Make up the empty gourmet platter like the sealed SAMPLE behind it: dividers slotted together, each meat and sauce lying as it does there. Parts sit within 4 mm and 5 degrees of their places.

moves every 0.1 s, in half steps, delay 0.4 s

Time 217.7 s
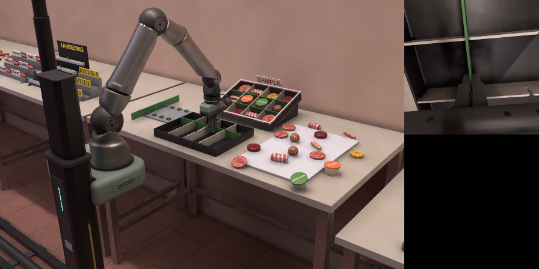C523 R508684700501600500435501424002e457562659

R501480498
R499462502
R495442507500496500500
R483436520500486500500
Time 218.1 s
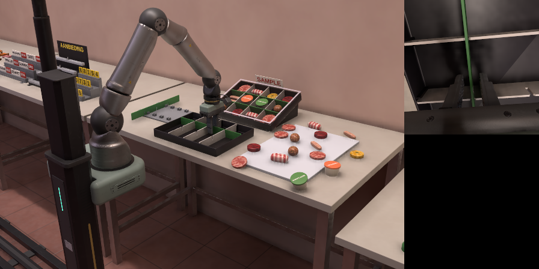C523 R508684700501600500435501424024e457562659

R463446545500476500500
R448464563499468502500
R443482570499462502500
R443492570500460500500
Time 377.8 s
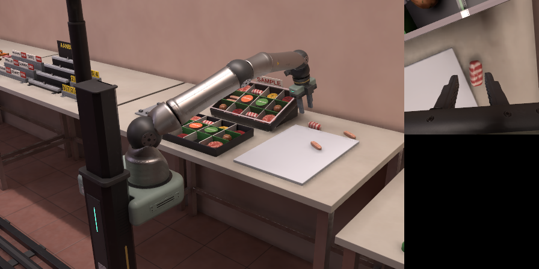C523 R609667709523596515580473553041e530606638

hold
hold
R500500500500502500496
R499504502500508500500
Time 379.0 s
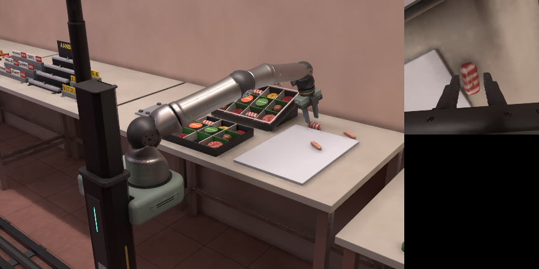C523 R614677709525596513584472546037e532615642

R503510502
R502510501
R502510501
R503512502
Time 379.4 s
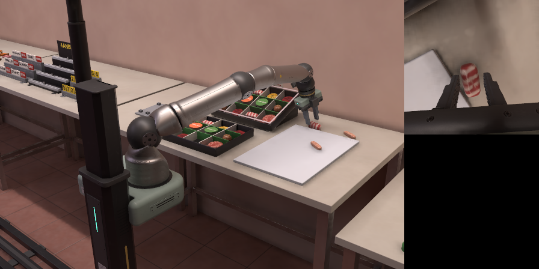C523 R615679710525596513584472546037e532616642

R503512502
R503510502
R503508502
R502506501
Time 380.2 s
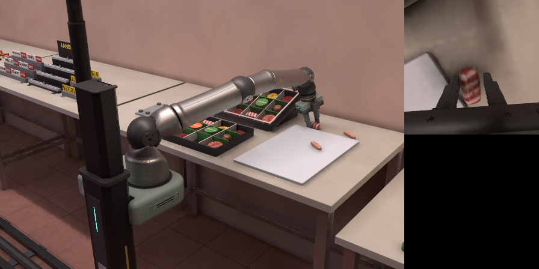C523 R616684710525596513584472546037e532621644

hold
R500500500500500500497
hold
R500500500500500500497
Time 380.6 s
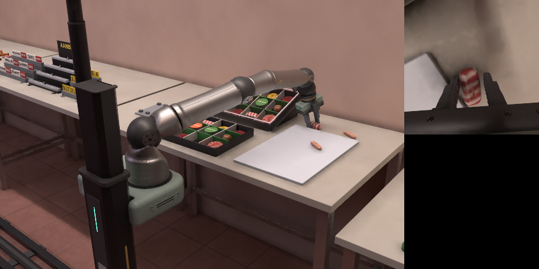C523 R616684710525596513584472546035e532621644

hold
hold
hold
R500500500500500500497
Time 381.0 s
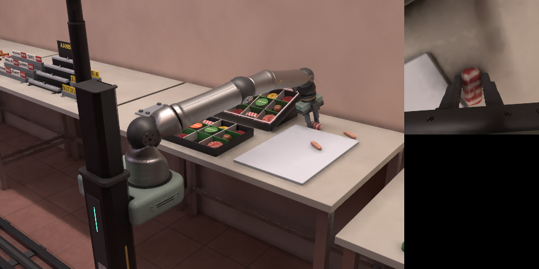C523 R616684710525596513584472546029e532621644

R500500500500500500496
R500494500500500500509
R500480500500500500497
R491458499500500500496
R477432494499498502509
R456424486498494503497
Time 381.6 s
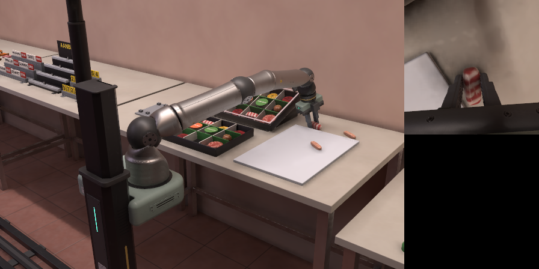C523 R616684710525596513584472546026e532621644

R429444479495494504500e484398442
R409464472495494504500
R394480469497492505496
R382492465495490507509
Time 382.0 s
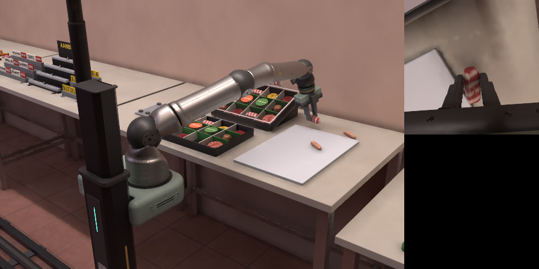C523 R613673709524596513584472547025e531614643

R376500464493490507509
R375502465491490509500
R376502464493488510500
R376500464493488510500
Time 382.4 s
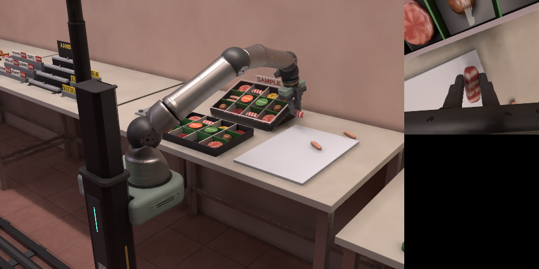C523 R592666703521597511582476553024e526591629

R375500465493488510500e450450470
R375500465493488510500e449454471
R378500465494488508500e445456473
R377500466494488508500
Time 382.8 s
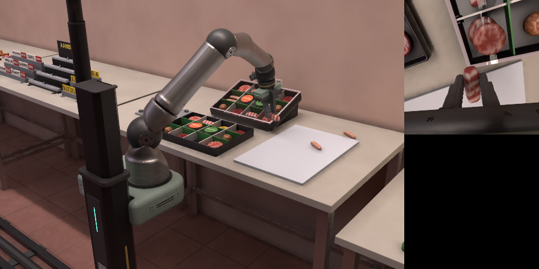C523 R565666695515599508578483560024e515574620

R377500466494488508500
R375500465496488509500
R375500465496490509500
R377502466496492509500
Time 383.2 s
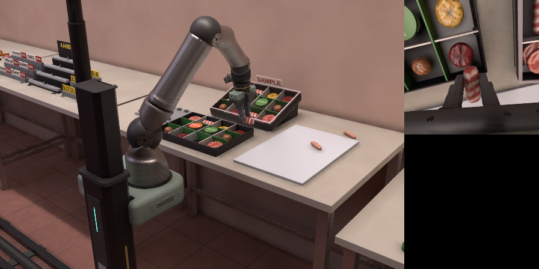C523 R537666687509599504573490568024e502563614

R384508469497492508500
R399516473497494505500
R431522483498496503500
R463524493500498503500
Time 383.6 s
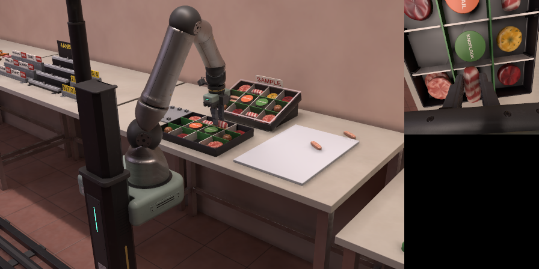C523 R510666680503600501568497574024e487555610

R487516498
hold
hold
hold
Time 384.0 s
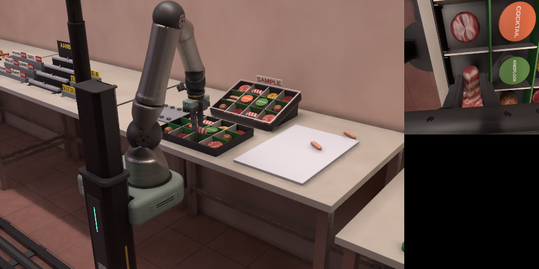C523 R492670674501600499565500576024e475550610

hold
R496514502500498500500
R495528504500496500500
R498540503
R500544500
R500536500
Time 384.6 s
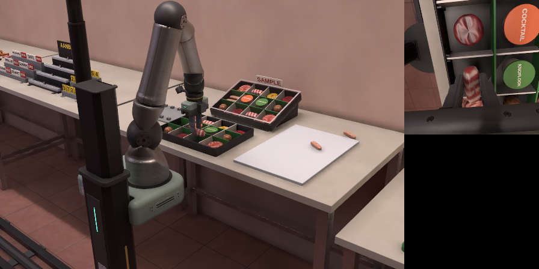C523 R491672674500600500565500576024e476551610

R500522500
hold
R500504500
hold
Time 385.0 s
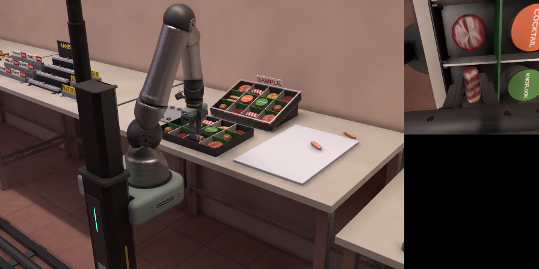C523 R490680675500600500563500577024e483554615

hold
R500500500
hold
hold
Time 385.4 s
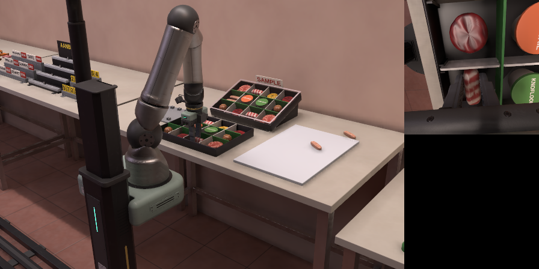C523 R490682675500600500563500577024e485555616

hold
R500500500500500500516
hold
hold
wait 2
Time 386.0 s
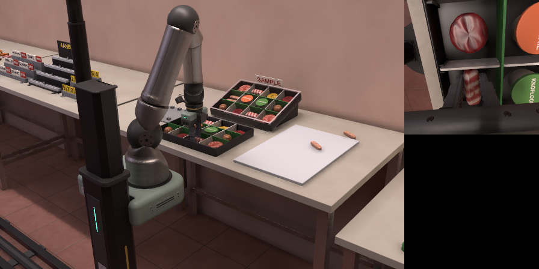C523 R490683675500600500563500577026e485555616

R500488500
R500474500
R506456499
R514444498500502500500
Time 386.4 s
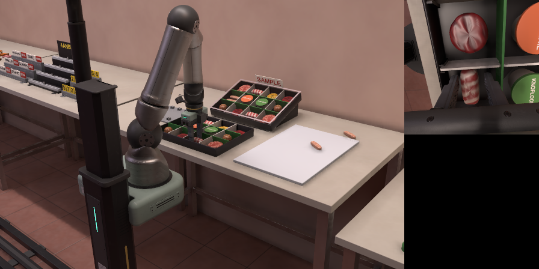C523 R490683675500600500563500577040e485555616

R543450491500504500500
R578466487500508500500
R604484481500512500500
R615494479500516500500
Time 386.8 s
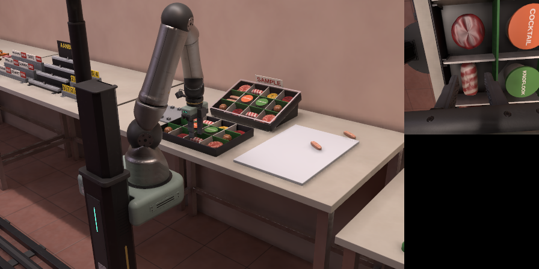C523 R491675675500600500564500577040e481553613

R621498478500518500500
R621500478500520500500
R621500478498520499500
R620500480498520499500e564532486
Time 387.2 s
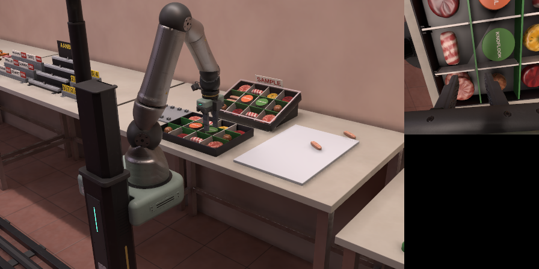C523 R509669671500600500569500572040e480552608

R618500478501520498500e564534486
R618500478501522498500e559536490
R618500478498522499500
R620502480498522499500
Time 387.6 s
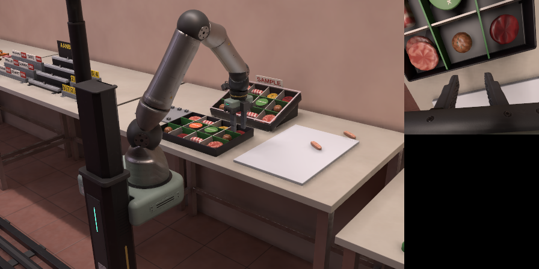C523 R536669666500600500579501561040e493557605

R620500480501520498500
R620500480501518498500
R621502478500518500500
R620508480500516500500
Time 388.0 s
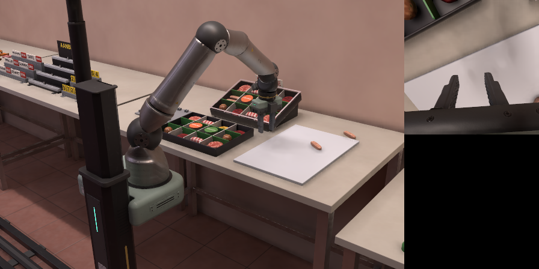C523 R562669661499600499588501547040e507566603

R609522482500514497500
R592534484500512497500
R560538491
R528536495
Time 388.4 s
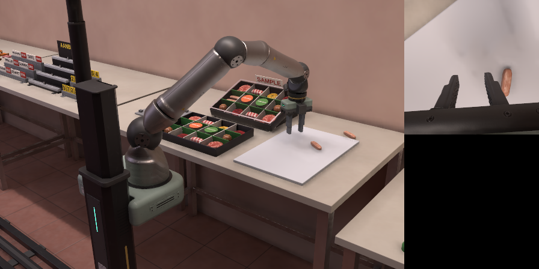C523 R589669657499600500594501534040e520577604

R506522499
hold
hold
hold
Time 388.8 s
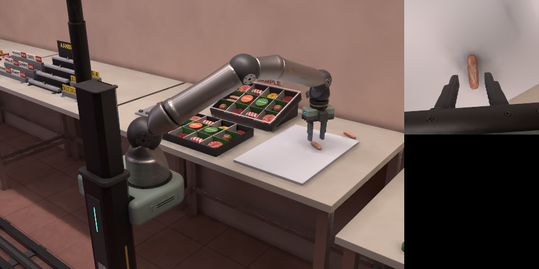C523 R606676653499600500596501528040e531592608

R499500502500500500493
R499504502
R499508504
R499510502
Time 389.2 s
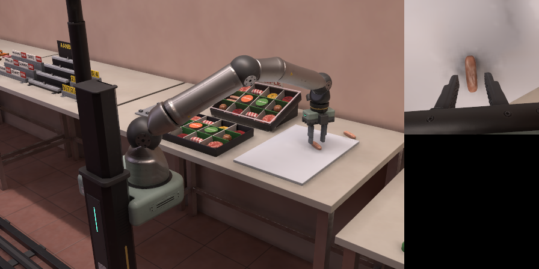C523 R606678653500600500596500528040e532594608

R500508500
R500508500
R500508500
R500508500
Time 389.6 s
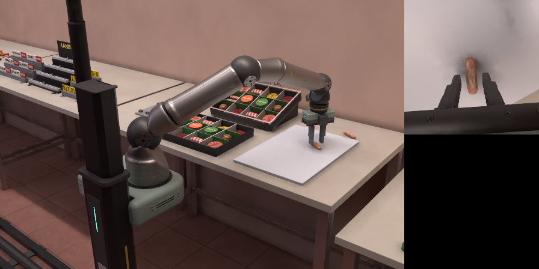C523 R606679654500600500596500528033e532594608

R501510498
hold
R500502500
hold
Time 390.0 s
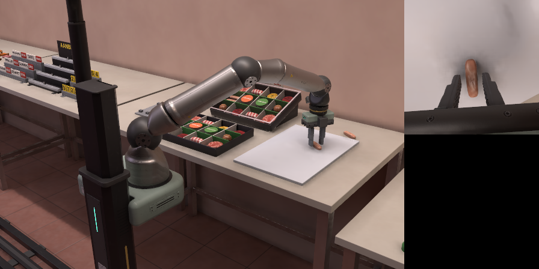C523 R606681654500600500596500528033e533594608

hold
R500500500500502500497
hold
R500500500500500500497
hold
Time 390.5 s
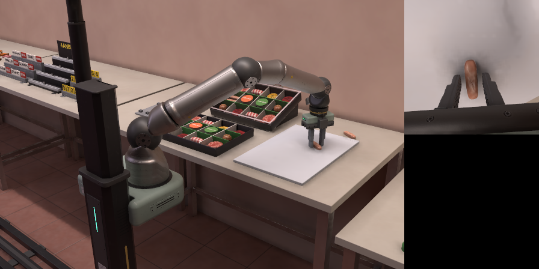C523 R606682654500600500596500528033e533595608

R500500500500500500497
hold
R500500500500500500497
hold
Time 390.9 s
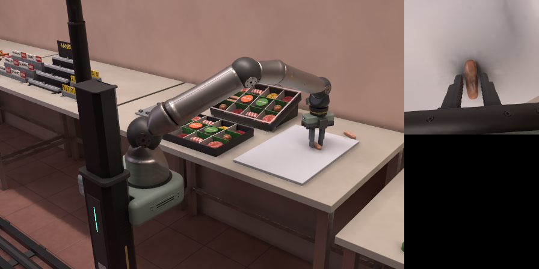C523 R606682654500600500596500527027e533595608

R500500500500500500497
hold
R500500500500500500497
hold
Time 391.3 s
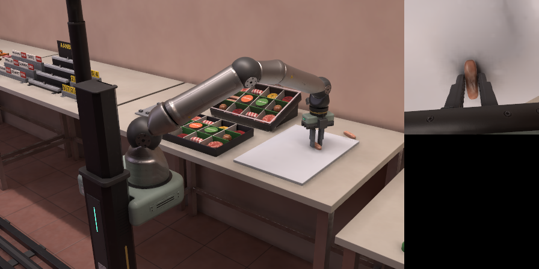C523 R606682654500600500596500527021e533595608

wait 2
R500494500
R500482500
R489466505500498500500e491484491
R466450517500496500500
R439446530500492500500
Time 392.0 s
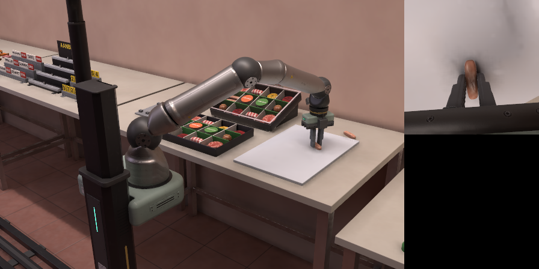C523 R606682654500600500596500527017e533595608

R412460545500490500500
R396480554500488500500
R389494556500486500500
R389498556500486503500
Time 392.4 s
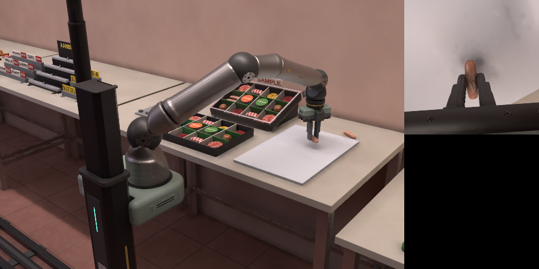C523 R601674656500600500596500529017e530591607

R390500555500486503500
R390500555500484500500e462466515
R389500556500482500500
R390500555500482500500
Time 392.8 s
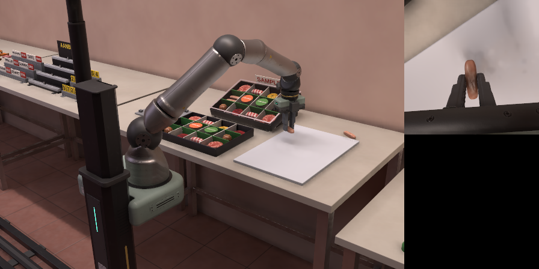C523 R578670668501600500592499539017e520577609

R390500555499484502500
R390500555500482503500
R393500554502482501500
R393500554500484500500
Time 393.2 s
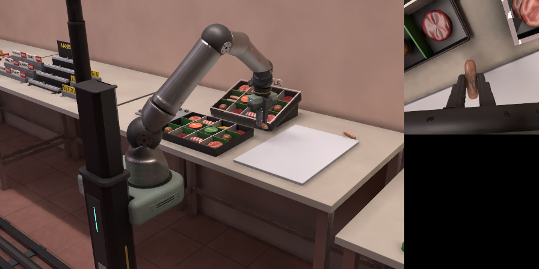C523 R554670680501600500587500550017e511569612

R390498555500484500500e477494533
R392500556500484500500
R390500555500484500500
R389500556500486500500
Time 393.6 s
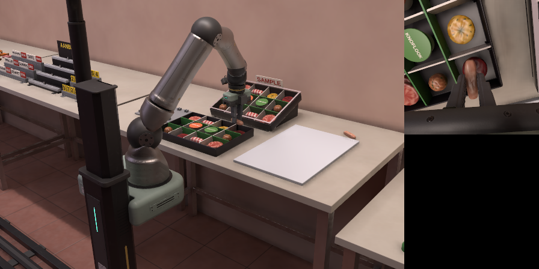C523 R530670692500600500579500561017e503565619

R390500555502488501500
R393502554500488503500
R401506550499490502500
R419510541500494500500
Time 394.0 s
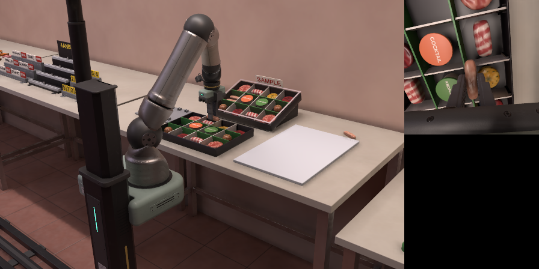C523 R505670704501600500572500570017e497563627

R447514526500496500500
R474512513
R491508506
hold
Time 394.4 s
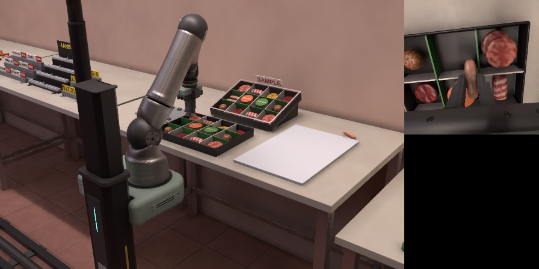C523 R483671716500600500566500575017e492565638

R500500500
hold
R500504500
R500518500
